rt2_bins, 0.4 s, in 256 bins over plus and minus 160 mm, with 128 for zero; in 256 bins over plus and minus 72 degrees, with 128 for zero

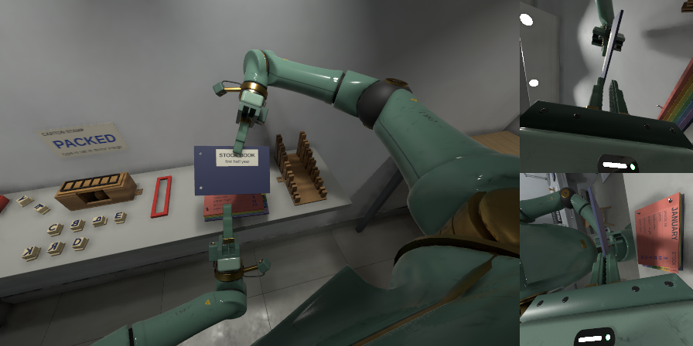R 471 -204 218, -46 62 -63, 66 -23 -71, 3. L 395 -124 119, 63 -37 68, 65 -23 -73, 12. Base. Head -33 46. Camera 134 -44 514, 58 -38 -72, -55 -83 0

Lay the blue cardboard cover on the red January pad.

0 128 129 128 128 129 128 255 146 117 149 128 127 128 227 128 128 128 128 128
